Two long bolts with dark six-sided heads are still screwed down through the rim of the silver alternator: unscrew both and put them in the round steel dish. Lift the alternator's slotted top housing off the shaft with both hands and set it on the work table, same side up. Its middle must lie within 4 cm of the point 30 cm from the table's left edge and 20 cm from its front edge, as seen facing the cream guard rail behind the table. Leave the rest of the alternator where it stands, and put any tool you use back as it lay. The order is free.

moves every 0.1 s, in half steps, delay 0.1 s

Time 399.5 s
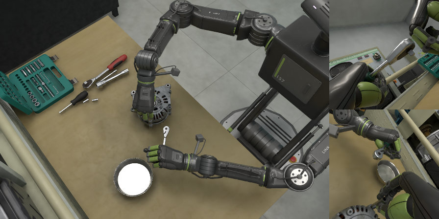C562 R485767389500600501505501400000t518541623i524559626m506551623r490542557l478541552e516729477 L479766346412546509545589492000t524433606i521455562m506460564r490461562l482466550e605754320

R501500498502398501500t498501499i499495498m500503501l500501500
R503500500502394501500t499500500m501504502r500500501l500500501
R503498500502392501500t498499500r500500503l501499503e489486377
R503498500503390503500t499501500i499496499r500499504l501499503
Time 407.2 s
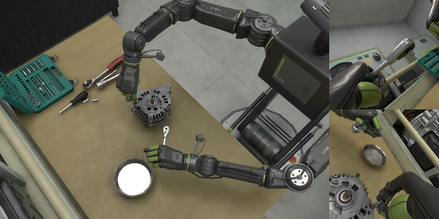C562 R470765407500600500475499403001t515538624i524556626m506552625r490543556l478542551e520728489 L479766346412546509545589492000t524433606i521455562m506460564r490461562l482466550e605754320

R503500500488500498500
R503500500t502510497i498490496m500499500
R503502500e502496504
R503506500
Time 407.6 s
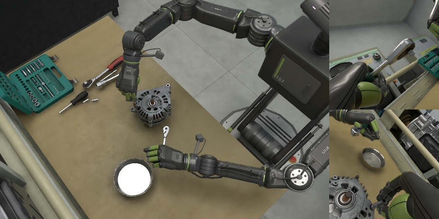C562 R469765407501600493475494403001t515538624i524556626m506553625r490543556l478542551e521729490 L479766346412546509545589492000t524433606i521455562m506460564r490461562l482466550e605754320

R503508500
R503510500
R503506500
hold
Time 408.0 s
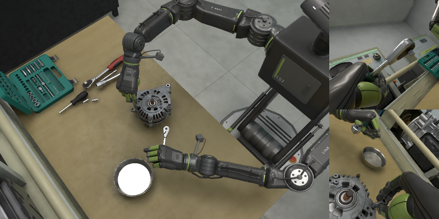C562 R470768407501600493475494403001t515538624i524555626m506553625r490543556l478542551e521729490 L479766346412546509545589492000t524433606i521455562m506460564r490461562l482466550e605754320

hold
hold
R503498500
R503500500
hold
